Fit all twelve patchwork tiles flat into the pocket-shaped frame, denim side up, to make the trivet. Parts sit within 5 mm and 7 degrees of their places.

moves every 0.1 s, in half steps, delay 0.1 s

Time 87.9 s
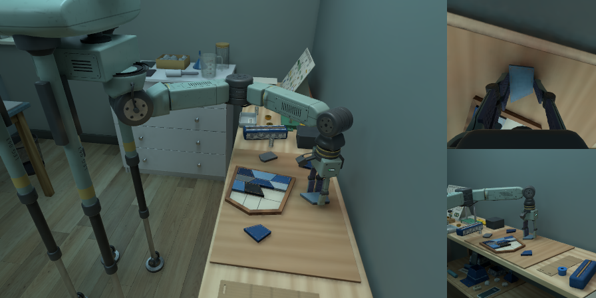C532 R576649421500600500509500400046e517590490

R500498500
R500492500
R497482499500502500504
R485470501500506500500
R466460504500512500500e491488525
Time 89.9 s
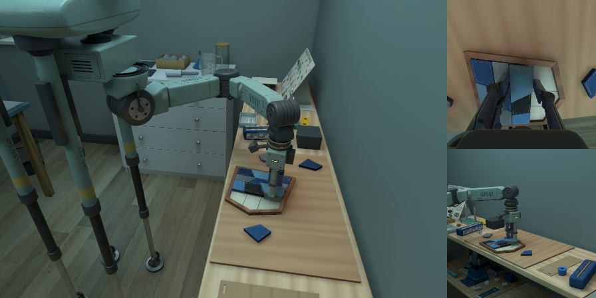C532 R542645425500600501467501406044e506591507

R500510500
hold
hold
hold
R500500500500500500510
R500500500500500500506
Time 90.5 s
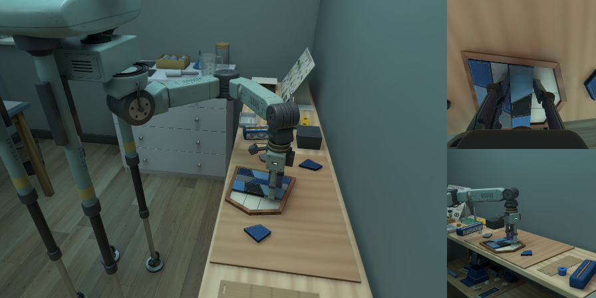C532 R542646425500600501467501405044e506592507

hold
hold
R500496500
R500492500
R504488503500498500500
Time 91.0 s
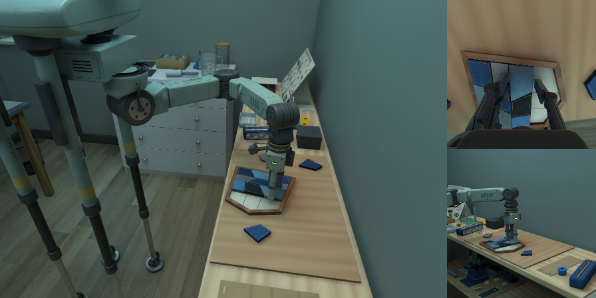C532 R542646425500600501467501405051e506591507

R510484511500494500500
R524482524500482500522
R541484540500470500500
R557486558500458500500
R571492571499448498500
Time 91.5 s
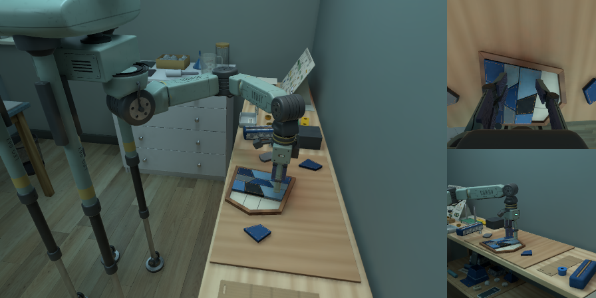C532 R547642430500600501480501402058e505589509

R575498574499444498500
R578500576500442500500
R576504576502442499500
R577506579501440497500e504504498
R571510571501446497500e505508493
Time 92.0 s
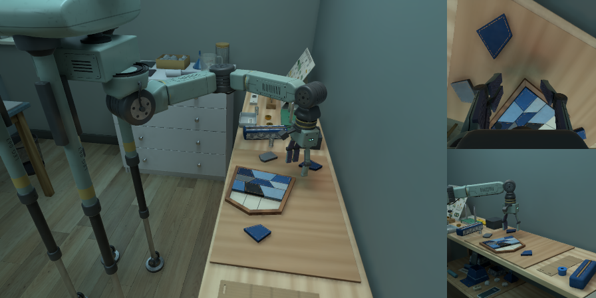C532 R568641450499600500533500405073e502588512

R564512561502454499500
R548514545502466499500
R529516530501478497500
R514514513501490497500
hold
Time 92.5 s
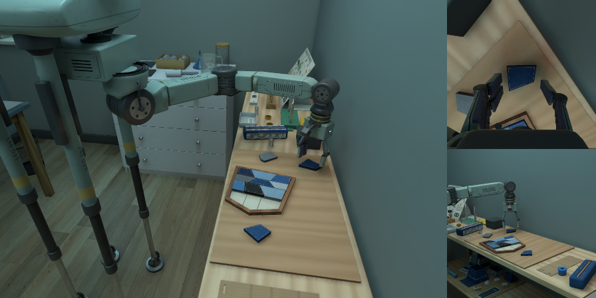C532 R582644465500600500566500425073e504589510

R501502497500500500500
R499500498
hold
R500502500
R500510500
R500516500
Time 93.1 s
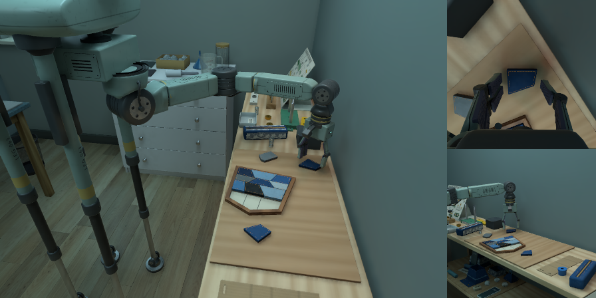C532 R583645466500600500567500426073e504590510

R500516500
R499512498
R500508500
hold
R500500500
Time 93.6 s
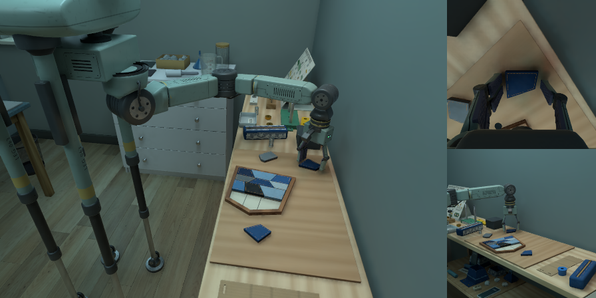C532 R583649466500600500567500426073e504591510

R500500500500500500482
hold
R500500500
hold
hold
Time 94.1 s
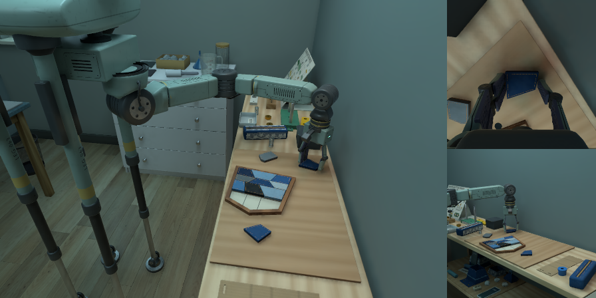C532 R583649466500600500567500426060e504592510

hold
R500498500
R500492500500500500494
R499484498
R495474494500498500500
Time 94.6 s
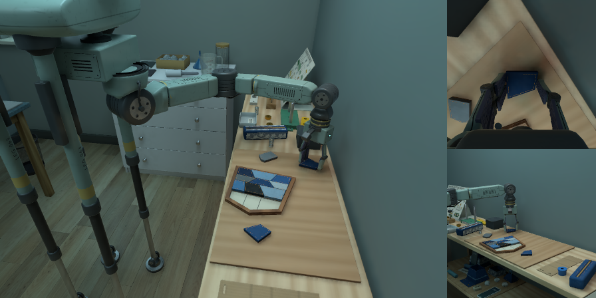C532 R583648466500600500567500426058e504591510

R487466484500496500500
R471464466500490500500
R454470447500486500500
R441484434500482500500
R433494424498478501500
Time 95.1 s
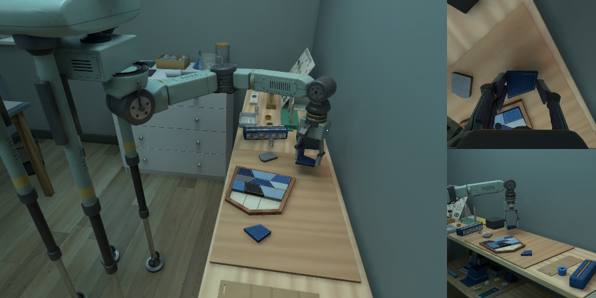C532 R575640457501600501573500432057e503587511

R431498419498478501500e506508495
R431500419499478503500e510510488
R431502419499478503500e514506484
R431504419498478501500e516506478
R429506415498478501500
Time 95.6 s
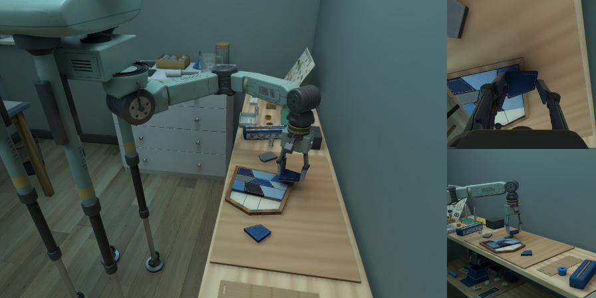C532 R556640435500600500586500449057e505588509

R431508419498478501500
R438510429500480500500
R448510439500482500500
R464512458499488503500
R482512478499494503500
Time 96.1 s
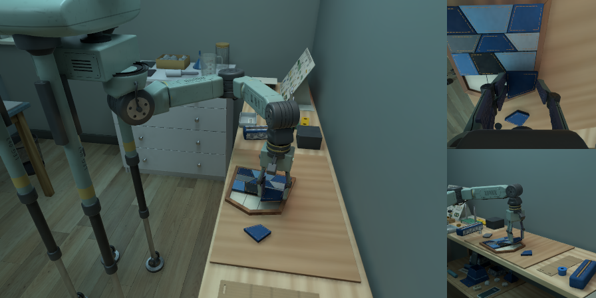C532 R539642415501600501594499465057e510589501

hold
R499502498
hold
hold
R501504502
R501508502
